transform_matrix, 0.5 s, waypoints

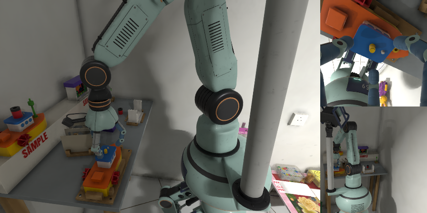R 322 116 120, 2 -2 -100, 3 -100 2, 64, tips 0 -40 147, 35 20 146, -34 20 146. Base. Camera 111 515 495, 8 -88 -46, -99 -11 5
matrix: 1.000 0.027 0.016 0.322 0.028 -0.999 -0.019 0.116 0.015 0.019 -1.000 0.120; gripper: 0.064; thumb: 0.000 -0.040 0.147; index: 0.035 0.020 0.146; middle: -0.034 0.020 0.146
base: 0.000 0.000 0.000

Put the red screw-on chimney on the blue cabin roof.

matrix: 0.944 0.321 0.075 0.345 0.323 -0.856 -0.405 0.015 -0.066 0.406 -0.911 0.145; gripper: 0.049; thumb: 0.000 -0.032 0.147; index: 0.028 0.017 0.147; middle: -0.028 0.017 0.146
